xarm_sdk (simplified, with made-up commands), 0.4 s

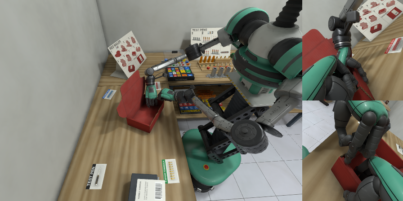R 509 -98 24, -10 0 -100, 0 100 0, 8, tips 16 22 124, 22 49 125, 5 42 115, -11 47 113, -28 77 109. L 464 -82 81, 35 -28 -90, -71 55 -44, 0, tips 21 -45 80, 17 -48 125, 6 -44 74, -10 -40 66, -22 -39 60. Base. Camera 566 583 713, -3 -72 -69, -100 5 -1
right.set_servo_cartesian([508.8, -98.1, 24.3, 179.8, -5.7, 179.8])
right.set_gripper_position(72)
right.move_thumb(16.0, 22.5, 123.9)
right.move_index(21.7, 49.3, 124.5)
right.move_middle(4.7, 41.9, 115.3)
right.move_ring(-11.4, 46.6, 112.8)
right.move_little(-28.0, 76.7, 109.3)
left.set_servo_cartesian([464.0, -81.8, 81.2, -153.6, -0.3, -127.9])
left.set_gripper_position(0)
left.move_thumb(21.4, -44.5, 80.2)
left.move_index(17.1, -48.1, 124.6)
left.move_middle(6.0, -43.9, 74.1)
left.move_ring(-10.0, -40.2, 66.1)
left.move_little(-22.5, -38.7, 59.6)
base.move(0.0, 0.0, 0.0)

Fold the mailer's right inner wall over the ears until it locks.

right.set_servo_cartesian([509.7, -99.8, 24.1, 179.7, -5.9, 179.8])
right.set_gripper_position(0)
right.move_thumb(15.5, 33.2, 123.2)
right.move_index(21.1, 59.5, 126.0)
right.move_middle(4.7, 48.8, 119.7)
right.move_ring(-11.7, 46.3, 114.2)
right.move_little(-27.9, 76.6, 109.3)
left.set_servo_cartesian([465.0, -80.2, 64.7, -155.0, 0.0, -127.6])
left.move_thumb(21.1, -44.7, 80.9)
left.move_index(17.2, -47.3, 124.7)
left.move_middle(6.0, -43.9, 74.0)
left.move_ring(-10.3, -40.1, 66.0)
left.move_little(-21.9, -39.0, 59.2)
base.move(-0.1, -0.2, -0.1)
